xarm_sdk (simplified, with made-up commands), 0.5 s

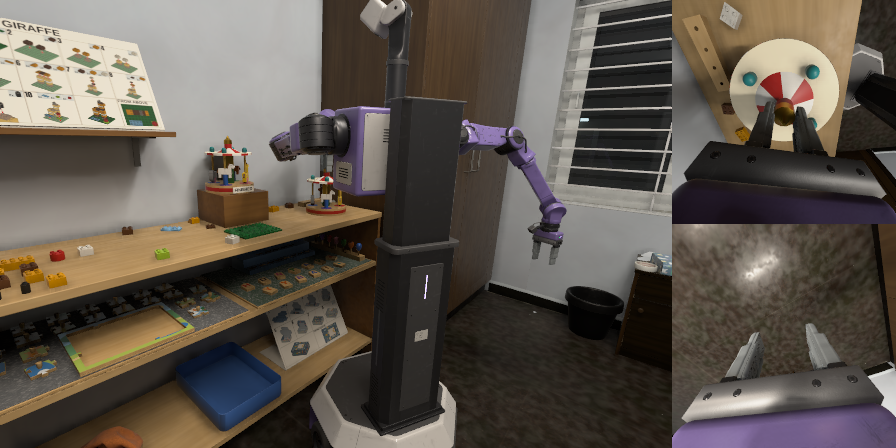R -15 -729 652, 0 0 -100, 100 7 0, 60. L 555 8 977, 0 0 -100, -99 -12 0, 29. Base. Camera -896 618 1120, 88 -40 -24, -41 -91 3
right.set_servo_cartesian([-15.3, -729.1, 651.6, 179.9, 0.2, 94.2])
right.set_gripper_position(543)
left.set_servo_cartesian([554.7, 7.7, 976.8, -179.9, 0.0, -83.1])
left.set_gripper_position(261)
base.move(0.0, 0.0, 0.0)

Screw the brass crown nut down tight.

right.set_servo_cartesian([-15.0, -729.0, 651.8, 179.9, 0.1, 94.2])
left.set_servo_cartesian([554.8, 7.5, 976.6, -179.9, 0.0, -90.7])
left.set_gripper_position(3)
